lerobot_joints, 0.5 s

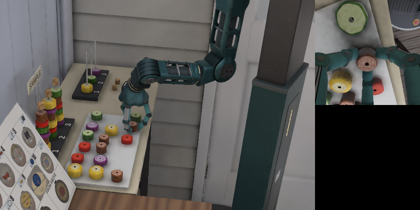R joints -57 -4 107 -39 -93 -106, 295 202 30, 0 0 -100, -92 39 0, 32, tips 0 -24 152, 21 12 153, -21 12 153. Torso joints 727. Base. Camera -451 1400 894, 42 -77 -48, -86 -51 6
{"j1.pos": -57.0, "j2.pos": -4.1, "j3.pos": 106.7, "j4.pos": -39.4, "j5.pos": -93.0, "j6.pos": -105.7, "grip.pos": 21, "thumb_x.pos": 0.0, "thumb_y.pos": -24.4, "thumb_z.pos": 152.3, "index_x.pos": 20.7, "index_y.pos": 12.0, "index_z.pos": 153.0, "middle_x.pos": -20.6, "middle_y.pos": 11.9, "middle_z.pos": 152.8, "t1.pos": 727.0, "forward.pos": 0.0, "left.pos": 0.0, "turn_left.pos": 0.0}

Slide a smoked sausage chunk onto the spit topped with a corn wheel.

{"j1.pos": -57.1, "j2.pos": -4.1, "j3.pos": 108.4, "j4.pos": -39.5, "j5.pos": -94.4, "j6.pos": -106.7, "grip.pos": 9, "thumb_x.pos": 0.0, "thumb_y.pos": -18.1, "thumb_z.pos": 150.5, "index_x.pos": 11.8, "index_y.pos": 6.4, "index_z.pos": 149.5, "middle_x.pos": -11.7, "middle_y.pos": 6.4, "middle_z.pos": 149.4, "t1.pos": 727.0, "forward.pos": 0.1, "left.pos": 0.0, "turn_left.pos": 0.0}
